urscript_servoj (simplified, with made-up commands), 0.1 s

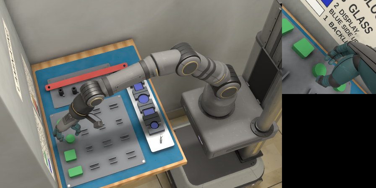R joints 5 36 11 63 -11 46 7, 655 30 857, 0 0 -100, 100 1 0, 37, tips 13 15 104, 20 64 105, 5 65 105. Torso joints 338. Base. Camera 614 655 1980, -18 -52 -83, -94 33 0
servoj([0.0829, 0.6204, 0.1948, 1.0911, -0.1843, 0.8003, 0.1173])
rq_move(138)
set_thumb([0.013, 0.015, 0.104])
set_index([0.020, 0.064, 0.105])
set_middle([0.005, 0.065, 0.105])
set_torso([0.338])
set_base([0.000, 0.000, 0.0000])

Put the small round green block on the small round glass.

servoj([0.0765, 0.6220, 0.1853, 1.1250, -0.1918, 0.7649, 0.1359])
rq_move(136)
set_index([0.020, 0.065, 0.105])
set_base([0.000, 0.000, 0.0002])
